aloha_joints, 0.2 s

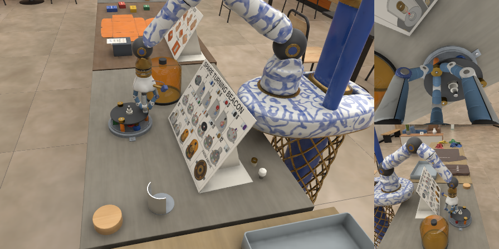R joints 18 49 5 91 -6 39 -29, 558 -122 76, 0 1 -100, 94 34 1, 17, tips 0 -17 145, 15 7 146, -14 9 145. Torso joints 582. Base. Camera 635 848 722, -20 -77 -60, -97 23 4
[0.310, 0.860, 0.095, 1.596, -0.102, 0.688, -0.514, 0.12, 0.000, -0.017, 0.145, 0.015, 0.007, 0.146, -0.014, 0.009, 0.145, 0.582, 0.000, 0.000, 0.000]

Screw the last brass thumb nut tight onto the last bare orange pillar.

[0.223, 0.862, -0.027, 1.586, 0.026, 0.696, -0.131, 0.02, 0.000, -0.006, 0.140, -0.001, 0.001, 0.137, -0.001, -0.001, 0.138, 0.582, 0.000, 0.000, 0.000]
